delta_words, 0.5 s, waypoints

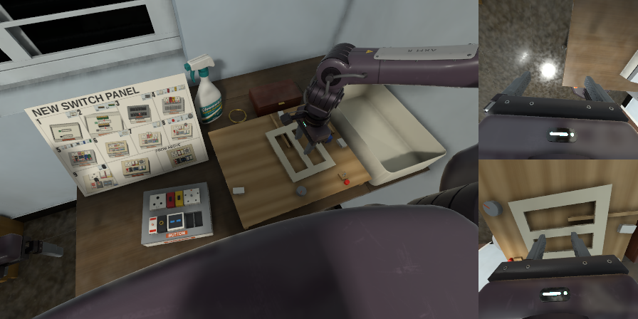R 205 590 397, 0 100 0, -34 0 94, 51. L -490 571 51, 0 100 0, 94 0 34, 110. Base. Head -20 60. Camera 698, 0 87 50, 100 0 0

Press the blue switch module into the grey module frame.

R right 98 down 6 away 59 ccw 2 L right 1 up 1 tipaway 0 B500500500
